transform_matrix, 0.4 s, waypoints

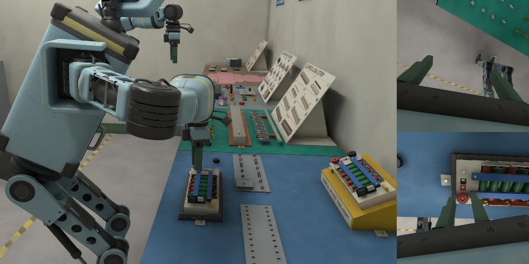R 367 -264 852, 0 -1 -100, 5 -100 1, 29. L 365 446 1071, 0 0 -100, 0 -100 0, 110. Base. Camera 220 -1155 1257, 16 93 -32, 99 -16 2
right matrix: 0.999 0.048 0.004 0.367 0.048 -0.999 -0.008 -0.264 0.004 0.008 -1.000 0.852; gripper: 0.029
left matrix: 1.000 0.000 -0.001 0.365 0.000 -1.000 0.001 0.446 -0.001 -0.001 -1.000 1.071; gripper: 0.110
base: 0.000 0.000 0.000

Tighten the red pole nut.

right matrix: 0.607 0.794 0.007 0.367 0.794 -0.607 -0.001 -0.264 0.004 0.007 -1.000 0.852
left matrix: 1.000 0.001 0.000 0.365 0.001 -1.000 0.000 0.446 0.000 0.000 -1.000 1.072
